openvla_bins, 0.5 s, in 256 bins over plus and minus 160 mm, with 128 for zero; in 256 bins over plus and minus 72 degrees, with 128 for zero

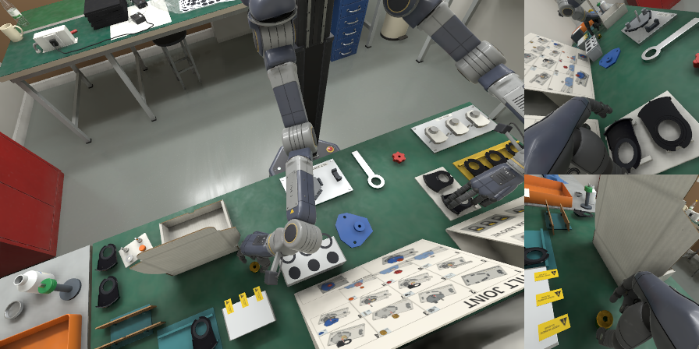R -26 264 706, -4 74 68, -90 -32 30, 28, tips 15 17 125, 15 76 125, 6 44 74, -10 40 66, -21 39 60. L 616 63 732, 8 53 85, 91 -39 15, 96, tips 15 11 123, 24 -105 125, 7 -106 125, -10 -40 66, -21 -39 60. Base. Camera 778, -11 -51 -85

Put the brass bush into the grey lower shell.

127 128 128 128 128 128 74 128 128 128 128 128 128 128 128 128 128 128 128 128 128 128 127 129 128 128 128 128 255 128 128 128 128 128 128 128 128 128 128 128 128 128 128 128 128 128 128
